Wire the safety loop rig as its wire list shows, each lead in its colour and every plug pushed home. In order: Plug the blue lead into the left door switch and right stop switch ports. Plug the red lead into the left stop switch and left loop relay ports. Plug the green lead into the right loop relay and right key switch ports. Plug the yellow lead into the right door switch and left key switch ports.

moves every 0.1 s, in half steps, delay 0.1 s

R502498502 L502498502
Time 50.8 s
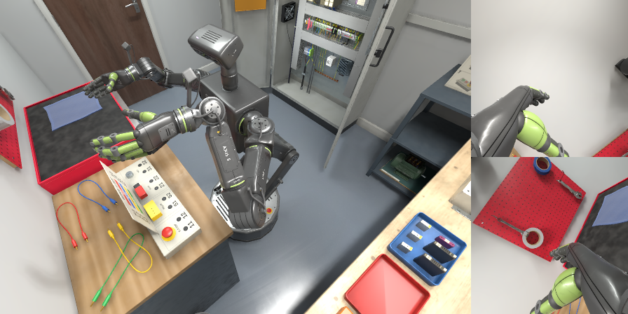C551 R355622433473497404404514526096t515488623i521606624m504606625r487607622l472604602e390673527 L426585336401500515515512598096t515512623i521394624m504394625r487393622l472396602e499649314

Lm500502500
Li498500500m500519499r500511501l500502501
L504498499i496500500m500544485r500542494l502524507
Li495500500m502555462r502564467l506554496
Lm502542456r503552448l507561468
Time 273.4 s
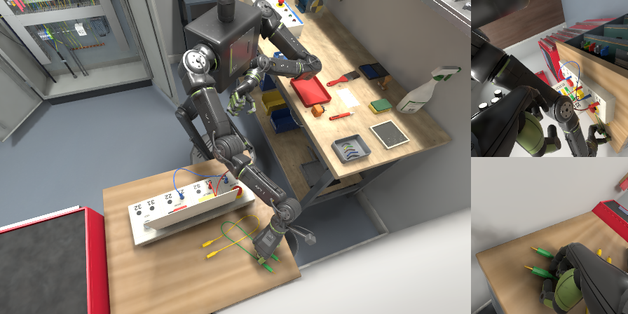C559 R535723281510599490429500430010t518530606i518564607m506544574r490540566l478539560e498673363 L512669397521533408597500522015t518475606i517432608m506457574r490460566l478460559e589674477

R496504502
hold
hold
Rt500505501i500496501
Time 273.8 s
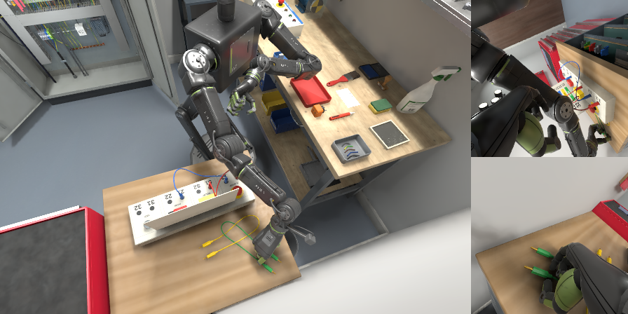C559 R535723281510599490429500430010t517529606i518564607m506544574r490540566l478539560e498673363 L513669397521533408597500522015t518475606i517432608m506457574r490460566l478460559e589674477

hold
Ri500495500
Ri501495500
Ri501495500
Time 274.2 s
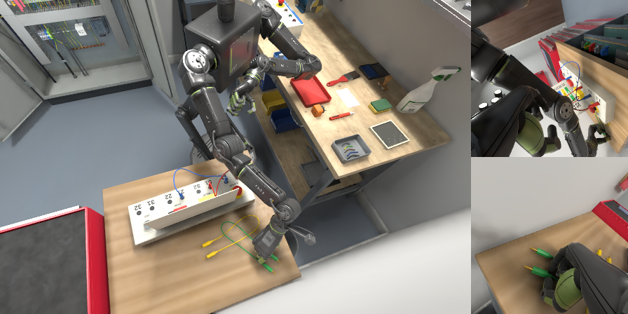C559 R535723281510599490429500430004t518533606i518560608m506544574r490540566l478539560e498673363 L512669397521533408597500522015t518475606i517432608m506457574r490460566l478460559e589674477

Rt500498500i501495500
Rt500496500i500495500
Ri500495500
hold
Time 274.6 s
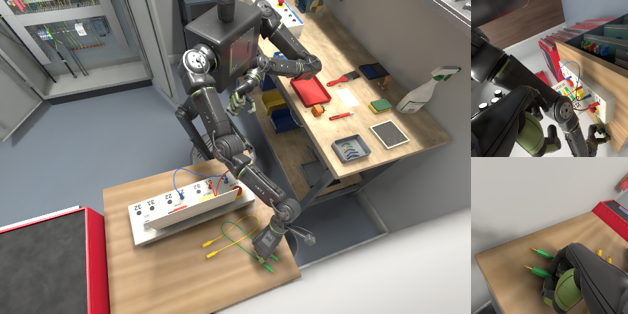C559 R534724281510599490429500430002t518532606i519554607m506544574r490540566l478539560e498673363 L512669397521533408597500522015t518475606i517432608m506457574r490460566l478460559e589674477

Rt500502500i500500499l501500499
Rt500506499i500499499m500500497r500500497l501500498
Rt500506498i500498498l501500497
Rt500505499i501496499m500500497r500500497
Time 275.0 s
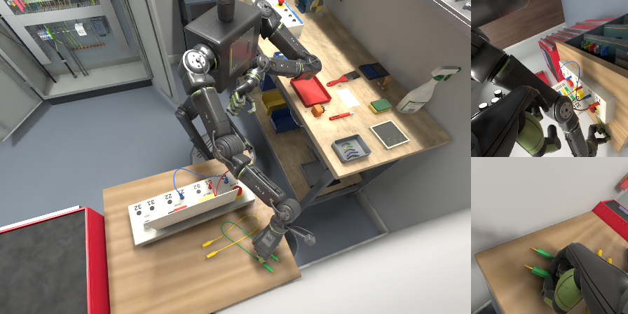C559 R535724281510599490429500430000t518534605i519554607m506544572r490540564l479539558e498673363 L513669397521533408597500522015t518475606i517432608m506457574r490460566l478460559e589674477

Ri501495498m500500497r500500497l500500497
Rm500500497r500500497
Rt500505498m500500497r500500497l500500498
Rm500500497r500500497l501501498
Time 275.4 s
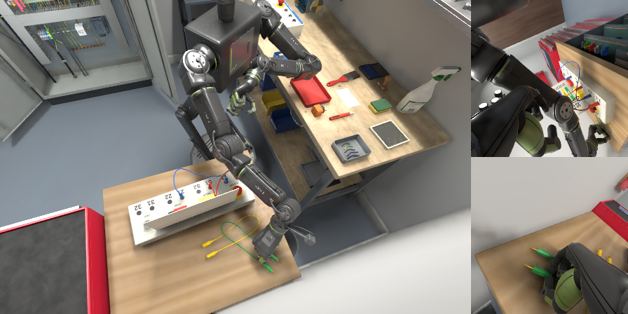C559 R535724281510599490429500430000t518535605i519553607m506544568r490540560l479540555e498673363 L512669397521533408597500522015t518475606i517432608m506457574r490460566l478460559e589674477

Rt500504499i500496499m500500499r500500499l500500499
Rt500501500i500501500m500500502r500500502l500500502
Rt500499501i499506501r500500506l501498503
Rt500498501i499507501m500498505l500499505
Rt500497501i499507501
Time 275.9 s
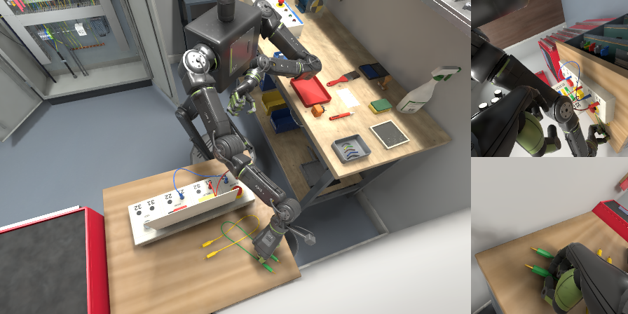C559 R535724281510599490429500430000t518535605i519556607m506544569r490540563l479539556e498673363 L513669397521533408597500522015t518475606i517432608m506457574r490460566l478460559e589674477

Ri499506501m500499503r500500502
R499500503t500497502i499505502m500501502
R499496503i499504502
R500494504
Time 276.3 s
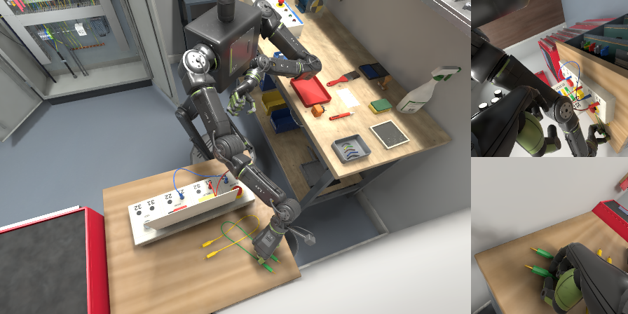C559 R535724281510599490429500430003t518534606i518561607m507542573r490540566l478539559e498673363 L512669397521533408597500522015t518475606i517432608m506457574r490460566l478460559e589674477

Rm500501501
Ri500501500
Rt500503499i500497499m500500499r500500499
Rm500500497r500500497l501501498
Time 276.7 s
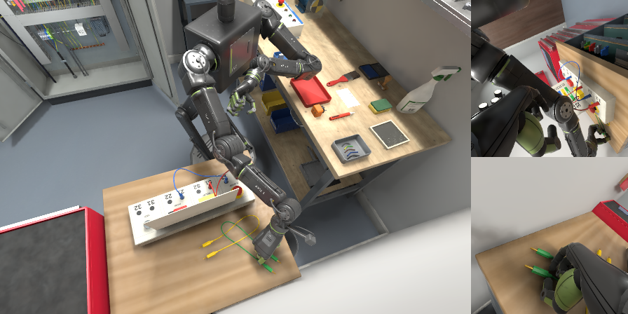C559 R535723281510599490429500430006t518532607i518563608m507543574r490540566l478539559e498673363 L512669397521533408597500522015t518475606i517432608m506457574r490460566l478460559e589674477

hold
Ri500498499m500500497r500500497l501500497
Rt500498501i500500501m500500502r500500502l500500502
Rt500502501i501496501m500500503
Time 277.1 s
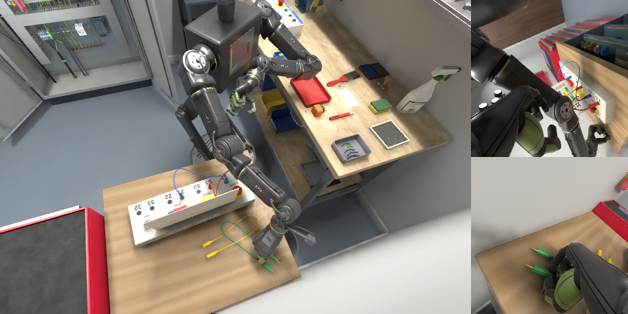C559 R535723281510599490429500430001t518536606i518560607m507543570r491540563l479539557e498673363 L512669397521533408597500522015t518475606i517432608m506457574r490460566l478460559e589674477

Rl500500503
Rt500504500i501495500
Rt500499499i500499499
Rt500501498i500497498l500500499
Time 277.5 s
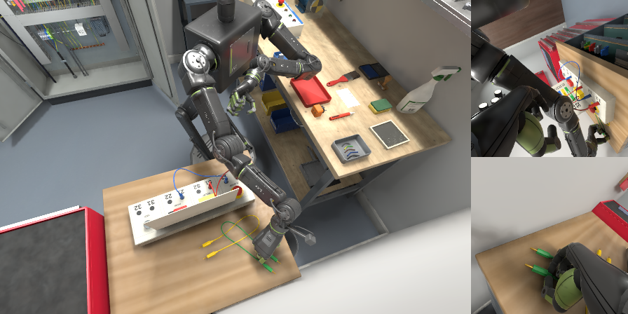C559 R535723281510599490429500430000t518537607i519557609m507543574r491540566l479539560e498673363 L512669397521533408597500522015t518475606i517432608m506457574r490460566l478460559e589674477

Rt500503497i500496497m500500497r500500497l500500497
Rt501505498i501495498
Rm500500497l501500497
Rm500500497r500500497l501501498
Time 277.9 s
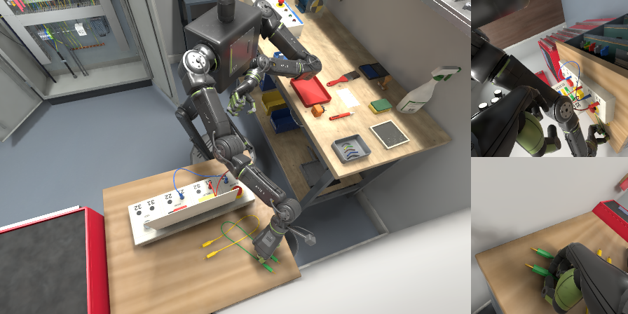C559 R535723281510599490429500430000t518537605i519556607m507543571r491540563l479539557e498673363 L513669397521533408597500522015t518475606i517432608m506457574r490460566l478460559e589674477

Rt500505498m500500497l501501498
R497496504i500495498m500500497r499500497l500500498
Rm500500497r499500497l500500498
R498488505
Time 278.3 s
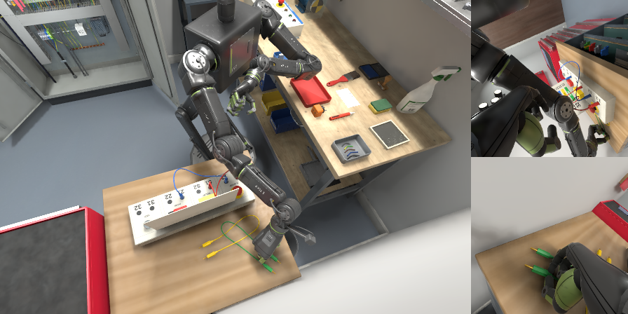C559 R535723281510599490429500430000t517537606i519555608m507543568r490540560l479540554e498673363 L512669397521533408597500522015t518475606i517432608m506457574r490460566l478460559e589674477

R501476506t501505498m500500497r500501498l500501498
R505460509501500497500
R506442511502500495500
R504422512505500488500i501495497m500501498r500501499l500501498
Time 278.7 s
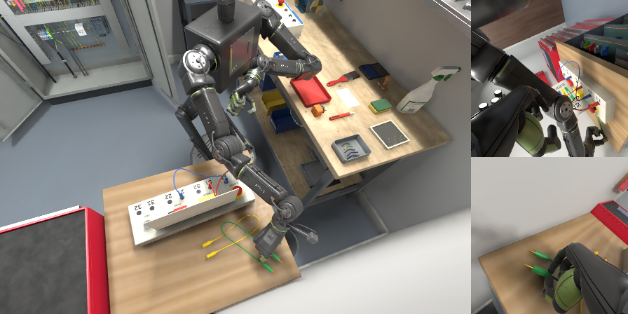C559 R536718282511599490429501430000t518537606i519555608m507543564r490541558l479541552e497673363 L512669397521533408597500522015t518475606i517432608m506457574r490460566l478460559e589674477

R501408511508500482500
R498400510510502472500e480476479
R496398509510502463500m500501500r500501499
R494398510510498456500
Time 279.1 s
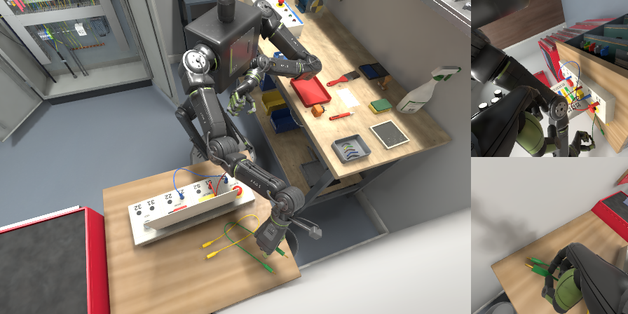C559 R537698284527596496430517431000t518537606i519555608m507544563r490541557l478542551e493670360 L513670397521533408597500522015t518475606i517432608m506457574r490460566l478460559e589674477

R492400511508496451500
R490400512501496447500
R489402513495494448500
R489404513489490449500
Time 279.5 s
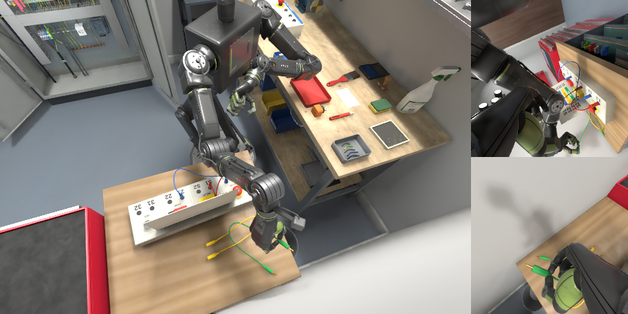C559 R537676286561579500443543430000t518537606i519555608m507545563r490542556l478542551e487670357 L512669397521533408597500522015t518475606i517432608m506457574r490460566l478460559e589674477

R488404511485486451500
R488402511482484453500
R488402511476482456500e482510500
R490404510471480459500
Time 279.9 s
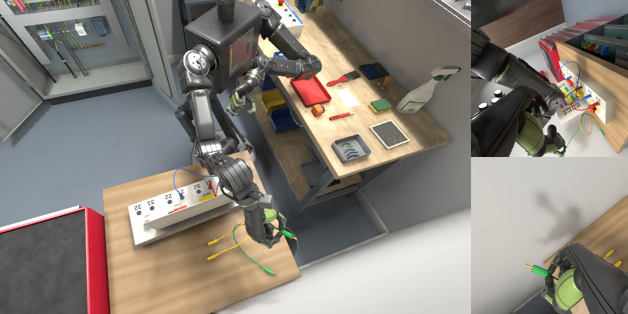C559 R535655287585553500469550419000t518537606i519555608m507545563r490542556l478542551e482672357 L512669397521533408598500522015t518475606i517432608m506457574r490460566l478460559e589674477

R491404509469478460500
R491402509467474463500
R493402508467472468500
R493400508466470470500
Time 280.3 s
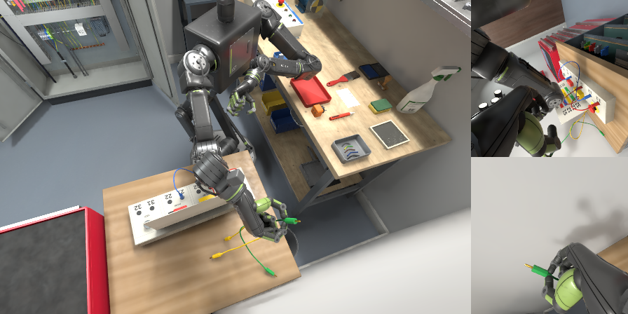C559 R534633289596527507497534406000t518537606i519555608m507545563r490542556l478542551e481673357 L512669397521533408597500522015t518475606i517432608m506457574r490460566l478460559e589674477

R496400509468468474500
R497402511471470479500
R499406512473472483500
R499418512480478488500
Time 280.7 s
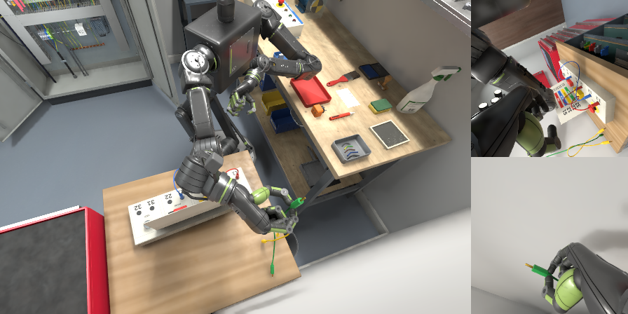C559 R534612291596514525524511403000t518537606i519555608m507545563r490542556l478542551e482663353 L512669397521533408597500522015t518475606i517432608m506457574r490460566l478460559e589674477

R498432510487486493500
R498454508491492496500
R499472507496494497500
R500486504
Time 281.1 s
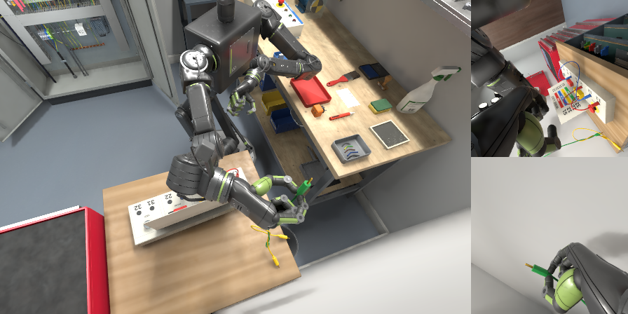C559 R533600292593512534534500406000t518537606i519555608m507545563r490542556l478542551e482652351 L512669397521533408597500522015t518475606i517432608m506457574r490460566l478460559e589674477

hold
R500498504
hold
hold
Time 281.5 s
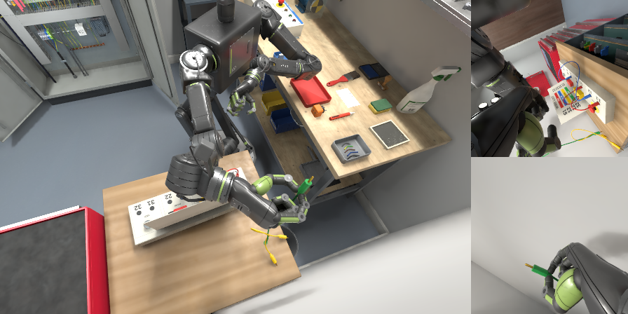C559 R533599292593511535535501406000t518537606i519555608m507545563r490542556l478542551e482650351 L512670397521533408597500522015t518475606i517432608m506457574r490460566l478460559e589674477

hold
hold
R500498504
hold
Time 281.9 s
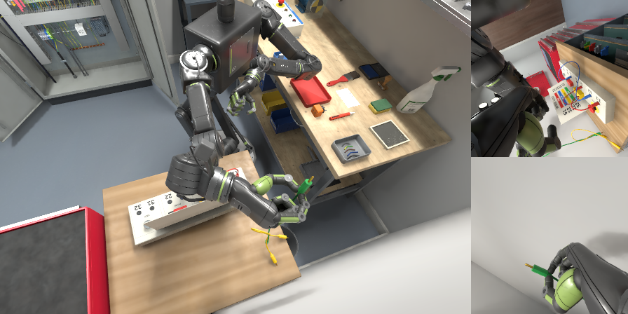C559 R533599292593511535535501406000t518537606i519555608m507545563r490542556l478542551e483650351 L512669397521533408597500522015t518475606i517432608m506457574r490460566l478460559e589674477

hold
R500496504
hold
hold
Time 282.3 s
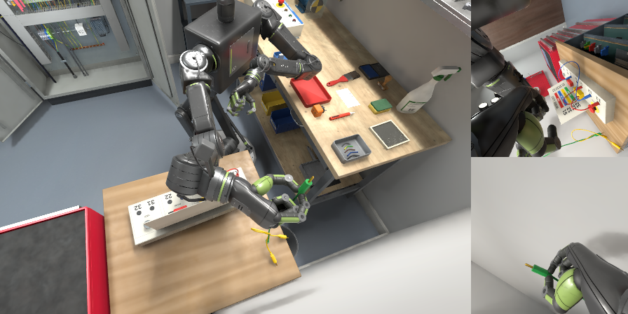C559 R534599292593511535535501406000t518537606i519555608m507545563r490542556l478542551e483650351 L512669397521533408597500522015t518475606i517432608m506457574r490460566l478460559e589674477

R497496504
R495496503
R489498501497502499500
R482498500
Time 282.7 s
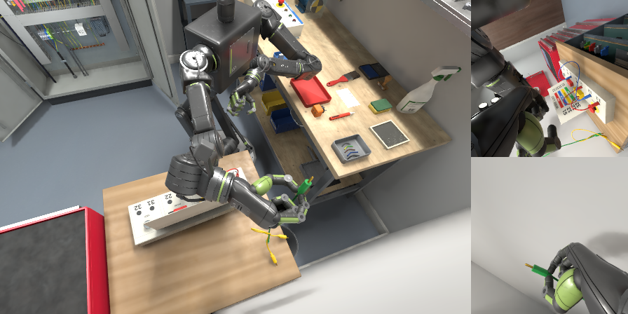C559 R533599292593511535535501406000t518537606i519555608m507545563r490542556l478542551e482650350 L512669397521533408597500522015t518475606i517432608m506457574r490460566l478460559e589674477

R477496499500502500500
R473496496500502500500
R468496495500504500500
R463498495500504500500
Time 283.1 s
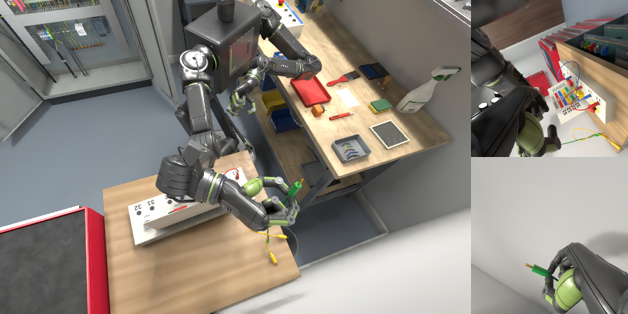C559 R528599291594511533533500406000t518537606i519555608m507545563r490542556l478542551e480650350 L512669397521533408597500522015t518475606i517432608m506457574r490460566l478460559e589674477

R460498494500504500500
R460496494500504500500
R460496494500504500500
R460496494500504500500
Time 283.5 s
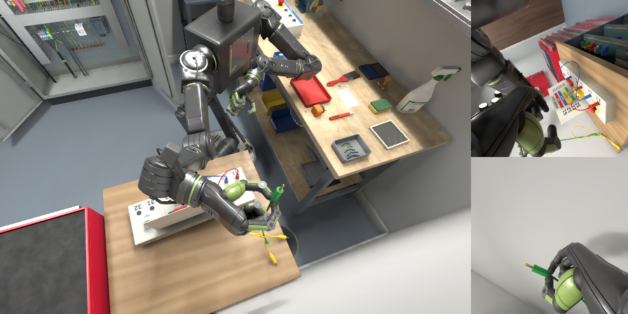C559 R520599288595511530530500405000t518537606i519555608m507545563r490542556l478542551e476650349 L512669397521533408597500522015t518475606i517432608m506457574r490460566l478460559e589674477

R460498492500506500500
R460496492
R460496494498504501500
R460496494498504501500
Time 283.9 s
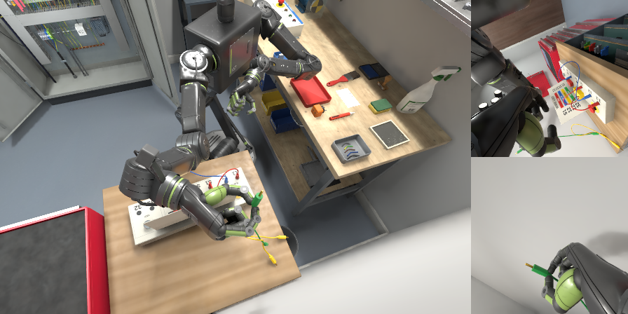C559 R511599286596511527527500404000t518537606i519555608m507545563r490542556l478542551e471649349 L512669397521533408597500522015t518475606i517432608m506457574r490460566l478460559e589674477

R462498493500504500500
R463496495500504500500
R466496496500504500500
R470498495500504500500
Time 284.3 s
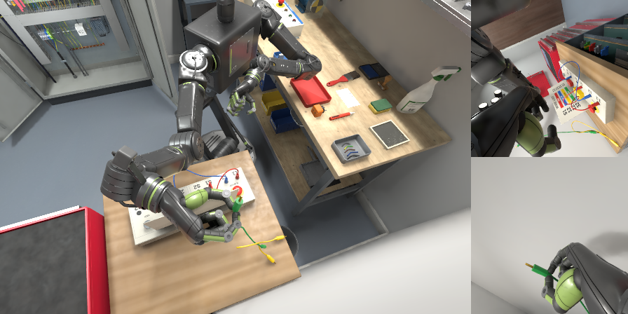C559 R503599283596511524524500403000t518537606i519555608m507545563r490542556l478542551e467648348 L512669397521533408597500522015t518475606i517432608m506457574r490460566l478460559e589674477

R476496497
R484496500500502500500
R489496501500502500500
R492498502
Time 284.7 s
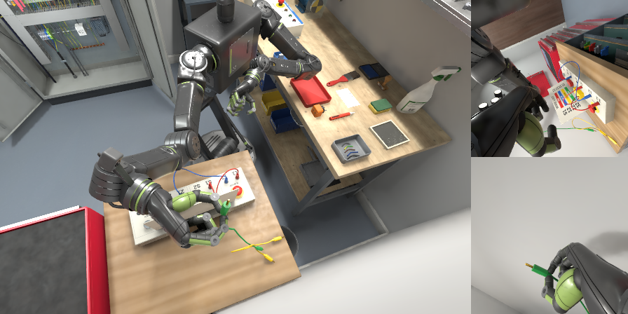C559 R498599282597511522522500402000t518537606i519555608m507545563r490542556l478542551e464646348 L512669397521533408597500522015t518475606i517432608m506457574r490460566l478460559e589674477

hold
hold
hold
hold
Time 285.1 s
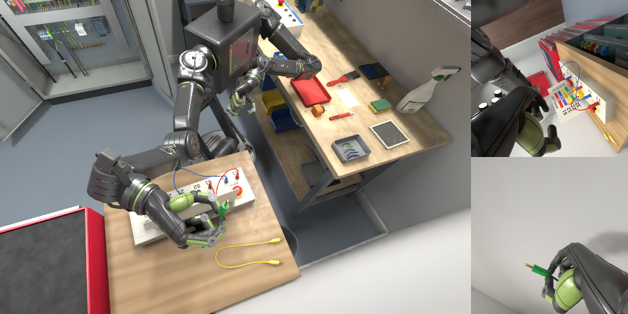C559 R498599281597511522522500402000t518537606i519555608m507545563r490542556l478542551e463646348 L512669397521533408597500522015t518475606i517432608m506457574r490460566l478460559e589674477

hold
hold
hold
hold
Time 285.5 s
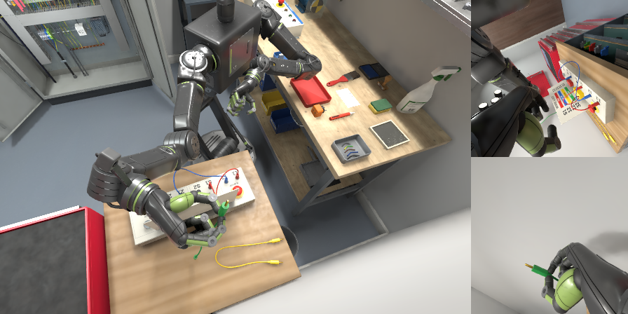C559 R498599281597511522522500402000t518537606i519555608m507545563r490542556l478542551e463646348 L512669397521533408597500522015t518475606i517432608m506457574r490460566l478460559e589674477

hold
hold
hold
hold
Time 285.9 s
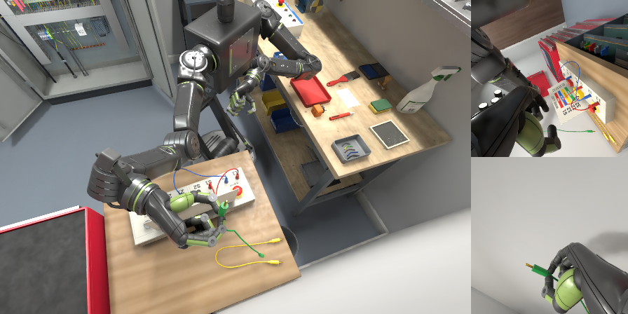C559 R498599281597511522522500402000t518537606i519555608m507545563r490542556l478542551e463646348 L512669397521533408597500522015t518475606i517432608m506457574r490460566l478460559e589674477

hold
hold
hold
hold
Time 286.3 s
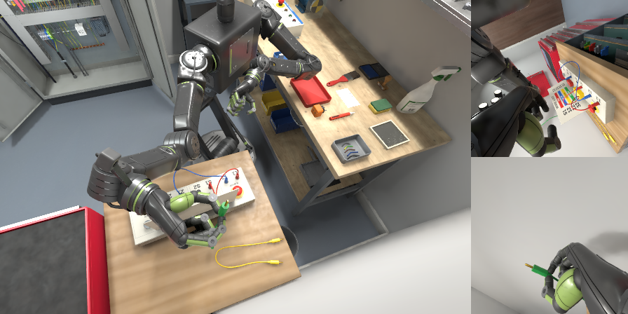C559 R498599281597511522522500402000t518537606i519555608m507545563r490542556l478542551e463646348 L512669397521533408597500522015t518475606i517432608m506457574r490460566l478460559e589674477

R501492506 L496510502500504500500
R502486508498500501500 L492524502500510500500
R505478513 L488544499500516500500
R507470517498500501500 L483562498499522498500
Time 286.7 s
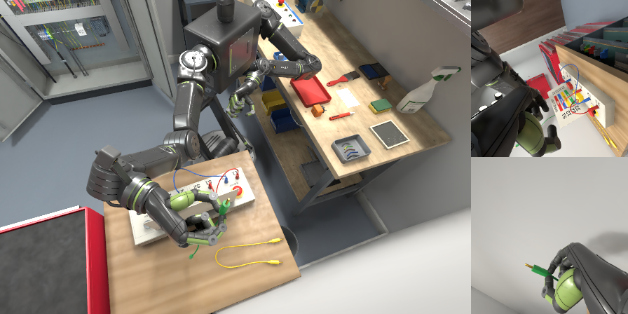C559 R498598282597512522522500402000t518537606i519555608m507545563r490542556l478542551e463646348 L511673397516533407598500517015t518475606i517432608m506457574r490460566l478460559e590675478

R510460519496498500500 L481570499499526498500
R512452523496498500500 L481566499500526500500
R514442526495496503500 L486550499500520500500
R516434530495496503500 L488532499500512500500
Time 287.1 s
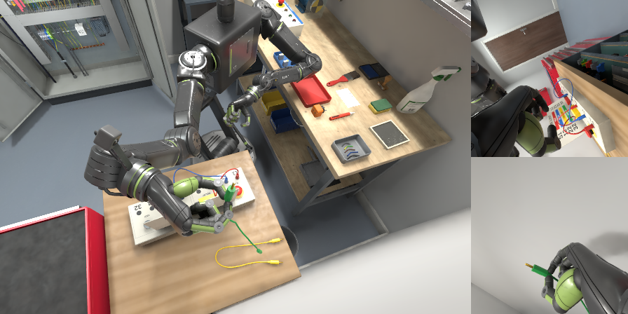C559 R501589286597513522523498403000t518537606i519555608m507545563r490542556l478542551e465641348 L507688396500533406600500500015t518475606i517432608m506457574r490460566l478460559e591676483

R520424533494496501500 L494514501
R522418536494496501500
R523414540492496502500
R523416540492498502500
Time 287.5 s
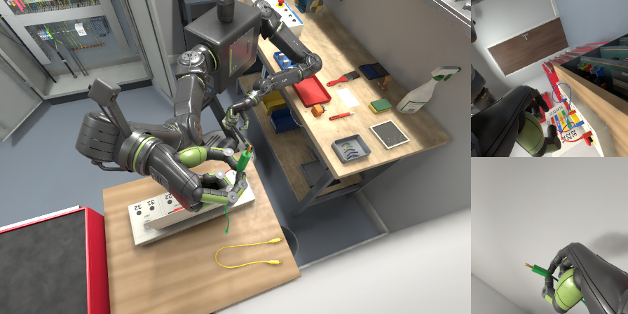C559 R505573292596516525526494404000t518537606i519555608m507545563r490542556l478542551e467629349 L505691395496533406600500496015t518475606i517432608m506457574r490460566l478460559e592676483

R520420542492498502500
R517426545492496502500 L499498503
R513434550492494502500
R510444556490494503500
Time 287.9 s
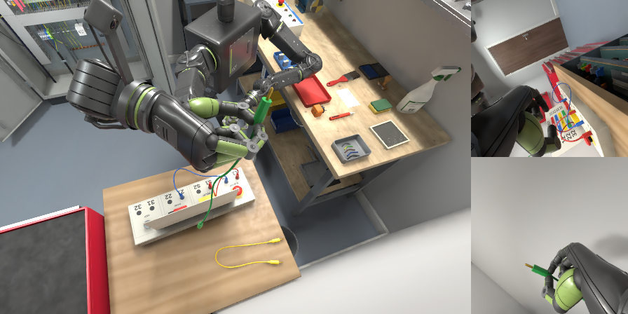C559 R509557300594519527529489405000t518537606i519555608m507545563r490542556l478542551e470615352 L506691396497533406600500496015t518475606i517432608m506457574r490460566l478460559e592676483

R505454561490496503500
R502462567490494503500
R498472573488494504500
R492480579486492503500
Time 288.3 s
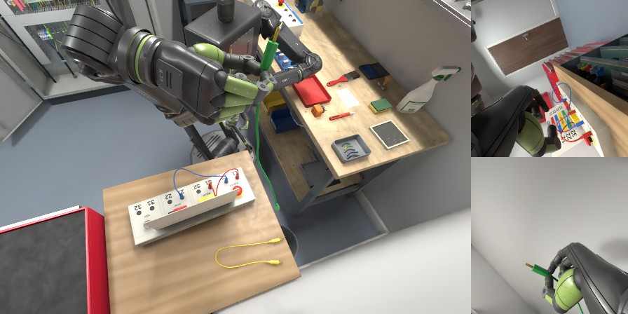C559 R510548313593523529533483407000t518537606i519555608m507545563r490542556l478542551e472609355 L505691395497533406600500496015t518475606i517432608m506457574r490460566l478460559e592676482

R488488584486492503500
R485494587487492505500e492512493
R486496589487490505500e472516490
R484498588487490505500e459514490
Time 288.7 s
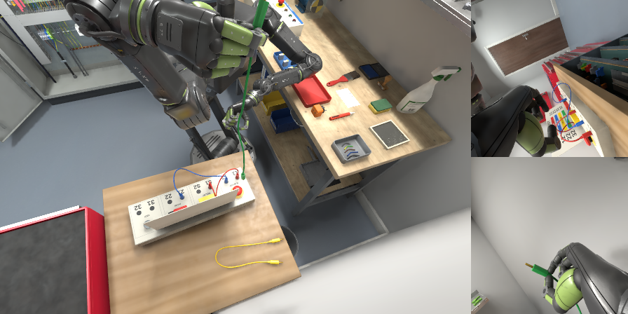C559 R508546331591529531538474411000t518537606i519555608m507545563r490542556l478542551e473611354 L506691395497533406600500496015t518475606i517432608m506457574r490460566l478460559e592676482

R485500587487492505500e458512493
R489502585487492505500e461508496
R492504583489492506500e461506498
R494506582491492505500e459508499
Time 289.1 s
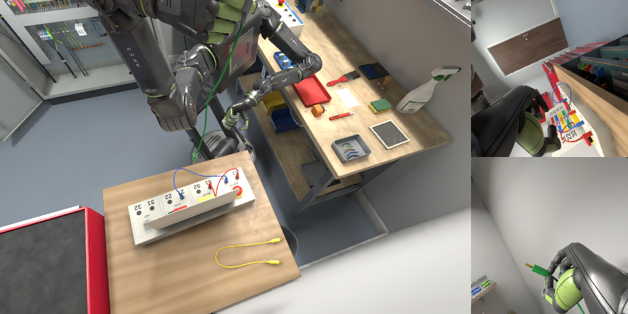C559 R505547349588535532544467416000t518537606i519555608m507545563r490542556l478542551e465613353 L505691396497533406600500496015t518475606i517432608m506457574r490460566l478460559e591676482

R497510579490492503500e462508500
R498514573492494502500e462510500
R501520565495494503500e462514500
R502528558495494503500e471518497
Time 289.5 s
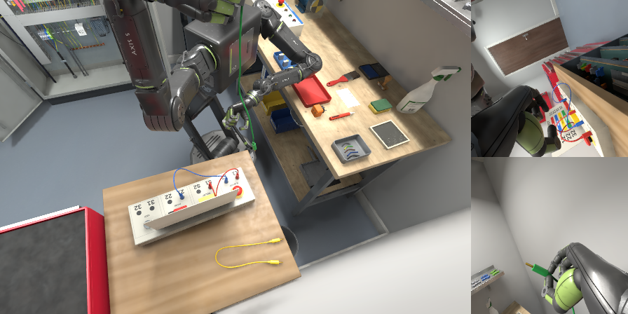C559 R505550365586539534548463420000t518537606i519555608m507545563r490542556l478542551e457615353 L506691396497533406600500496015t518475606i517432608m506457574r490460566l478460559e592676482

R505538547
R506544540496498502500
R505552531
R502556526498498501500
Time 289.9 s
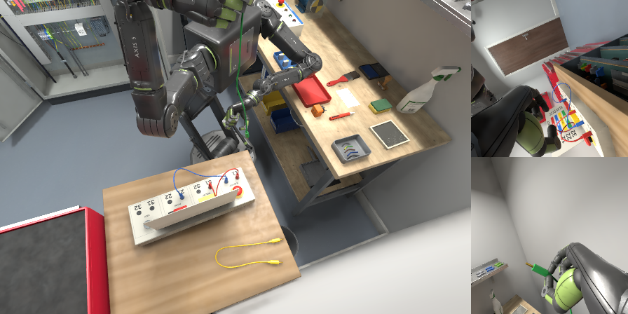C559 R506560374584542534550462423000t518537606i519555608m507545563r490542556l478542551e451620352 L506691395497533406600500496015t518475606i517432608m506457574r490460566l478460559e591676482

R500562516
R498564510
R499564507500498500500e448562509
R501560506e475560504 Le499500498
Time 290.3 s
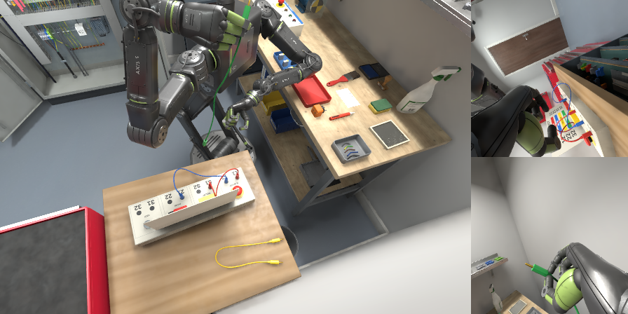C559 R506574376584542534551461423000t518537606i519555608m507545563r490542556l478542551e441632352 L505691395497533406600500496015t518475606i517432608m506457574r490460566l478460559e591676482

R502552504e502554499 Le499500498
R501544502
R501536502
R499526503
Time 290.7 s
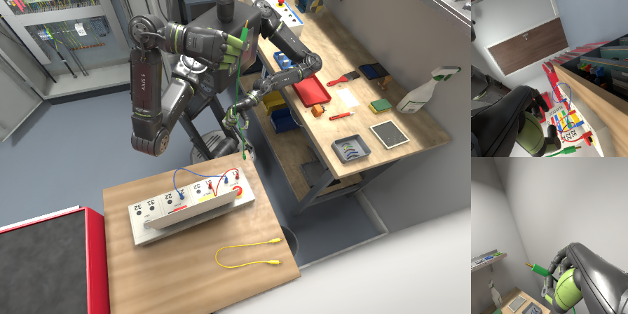C559 R507585377584542535551461423000t518537606i519555608m507545563r490542556l478542551e440644352 L506691396497533406600500496015t518475606i517432608m506457574r490460566l478460559e592676483

R497516504
R497510504
hold
hold
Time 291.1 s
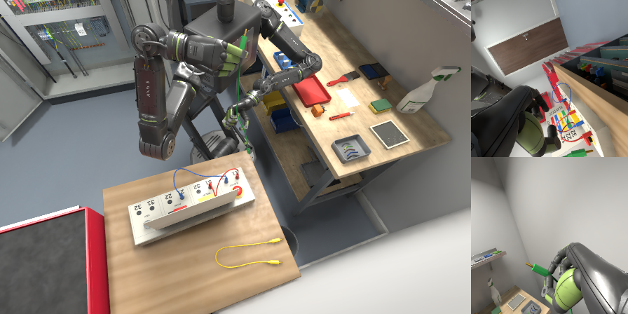C559 R506589377584542535551461423000t518537606i519555608m507545563r490542556l478542551e444649351 L505691395497533406600500496015t518475606i517432608m506457574r490460566l478460559e591676483

hold
hold
hold
hold
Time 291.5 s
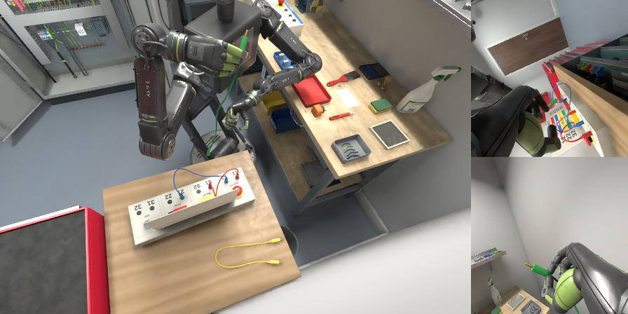C559 R506589376584542535551461423000t518537606i519555608m507545563r490542556l478542551e444649351 L505691396497533406600500496015t518475606i517432608m506457574r490460566l478460559e591676483

hold
hold
hold
hold
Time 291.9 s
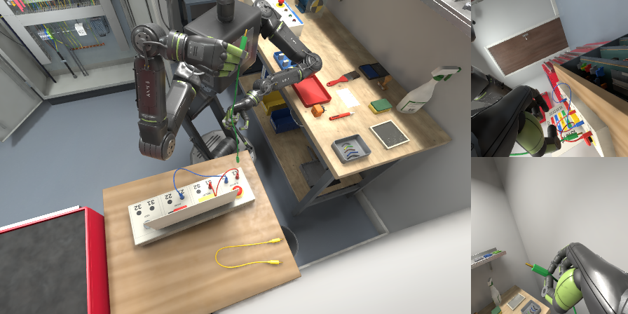C559 R506589376584542535551461423000t518537606i519555608m507545563r490542556l478542551e444649351 L505691395497533406600500496015t518475606i517432608m506457574r490460566l478460559e591676483

R500498504
hold
hold
hold
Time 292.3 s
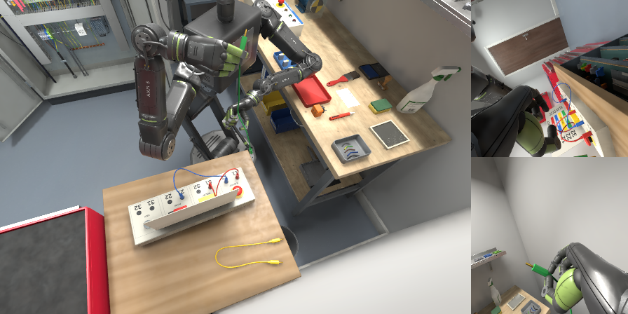C559 R506589376584542535551461423000t518537606i519555608m507545563r490542556l478542551e444649351 L505691395497533406600500496015t518475606i517432608m506457574r490460566l478460559e591676483

hold
hold
hold
hold
